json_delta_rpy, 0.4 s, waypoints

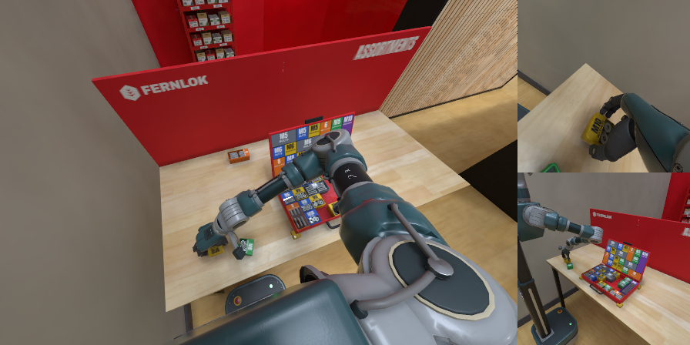R 302 79 45, 0 0 -100, -2 100 0, 60, tips 15 8 125, 24 82 125, 7 83 126, -10 40 66, -21 39 59. Base. Head -20 55. Camera 121 -27 712, 54 -19 -82, -34 -94 0

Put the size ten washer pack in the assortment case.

{"arm": {"position": {"x": 0.0, "y": 0.1, "z": -7.1}, "rotation": {"roll": 0.1, "pitch": -0.1, "yaw": -0.1}, "grip": 0.38, "thumb": {"thumb_x": 0.0, "thumb_y": 7.1, "thumb_z": 0.0}, "index": {"index_x": -0.8, "index_y": -5.6, "index_z": -0.3}, "middle": {"middle_x": 0.0, "middle_y": -7.0, "middle_z": -0.8}, "ring": {"ring_x": 0.0, "ring_y": 0.0, "ring_z": 0.1}, "little": {"little_x": 0.5, "little_y": 0.1, "little_z": -0.8}}, "base": {"forward": -0.1, "left": 0.0, "turn_left": 0.0}}
